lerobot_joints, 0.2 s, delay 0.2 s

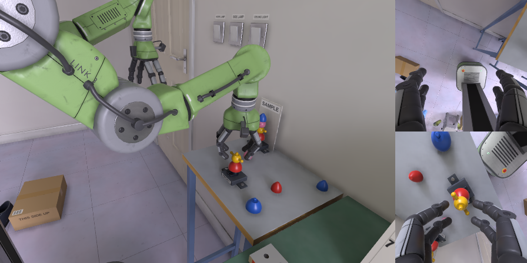R joints 5 -23 51 75 144 120 5, 458 -210 904, 11 9 -99, -64 77 0, 43, tips 18 -30 147, 18 29 147, -18 27 146, -18 -27 146. L joints -5 -36 88 62 118 150 -146, 428 165 1029, 0 0 -100, 0 -100 0, 126, tips 18 74 147, 18 -74 147, -18 -74 147, -18 74 147. Torso joints 819. Base. Camera -18 -484 1243, 66 59 -46, 68 -74 2
{"right_j1.pos": 5.5, "right_j2.pos": -22.7, "right_j3.pos": 50.6, "right_j4.pos": 75.3, "right_j5.pos": 144.3, "right_j6.pos": 120.4, "right_j7.pos": 4.7, "right_grip.pos": 34, "right_thumb_x.pos": 18.4, "right_thumb_y.pos": -29.6, "right_thumb_z.pos": 146.7, "right_index_x.pos": 18.4, "right_index_y.pos": 29.4, "right_index_z.pos": 146.5, "right_middle_x.pos": -18.4, "right_middle_y.pos": 27.2, "right_middle_z.pos": 146.2, "right_ring_x.pos": -18.4, "right_ring_y.pos": -26.8, "right_ring_z.pos": 145.8, "left_j1.pos": -5.4, "left_j2.pos": -36.4, "left_j3.pos": 87.7, "left_j4.pos": 62.1, "left_j5.pos": 118.4, "left_j6.pos": 149.7, "left_j7.pos": -146.2, "left_grip.pos": 100, "left_thumb_x.pos": 18.4, "left_thumb_y.pos": 74.0, "left_thumb_z.pos": 146.6, "left_index_x.pos": 18.4, "left_index_y.pos": -74.1, "left_index_z.pos": 146.5, "left_middle_x.pos": -18.4, "left_middle_y.pos": -74.1, "left_middle_z.pos": 146.5, "left_ring_x.pos": -18.4, "left_ring_y.pos": 74.1, "left_ring_z.pos": 146.5, "t1.pos": 819.2, "forward.pos": 0.0, "left.pos": 0.0, "turn_left.pos": 0.0}

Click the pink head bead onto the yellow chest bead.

{"right_j1.pos": 5.3, "right_j2.pos": -22.9, "right_j3.pos": 52.7, "right_j4.pos": 75.4, "right_j5.pos": 142.5, "right_j6.pos": 123.5, "right_j7.pos": 3.3, "right_grip.pos": 33, "right_thumb_x.pos": 18.4, "right_thumb_y.pos": -29.2, "right_thumb_z.pos": 146.7, "right_index_x.pos": 18.4, "right_index_y.pos": 28.6, "right_index_z.pos": 146.6, "right_middle_x.pos": -18.4, "right_middle_y.pos": 28.5, "right_middle_z.pos": 146.2, "right_ring_x.pos": -18.4, "right_ring_y.pos": -28.5, "right_ring_z.pos": 146.7, "left_j1.pos": -5.4, "left_j2.pos": -36.3, "left_j3.pos": 87.6, "left_j4.pos": 62.1, "left_j5.pos": 118.5, "left_j6.pos": 149.7, "left_j7.pos": -146.2, "left_grip.pos": 100, "left_thumb_x.pos": 18.4, "left_thumb_y.pos": 74.0, "left_thumb_z.pos": 146.6, "left_index_x.pos": 18.4, "left_index_y.pos": -74.1, "left_index_z.pos": 146.5, "left_middle_x.pos": -18.4, "left_middle_y.pos": -74.1, "left_middle_z.pos": 146.5, "left_ring_x.pos": -18.4, "left_ring_y.pos": 74.1, "left_ring_z.pos": 146.5, "t1.pos": 819.2, "forward.pos": -0.2, "left.pos": -0.1, "turn_left.pos": 0.0}
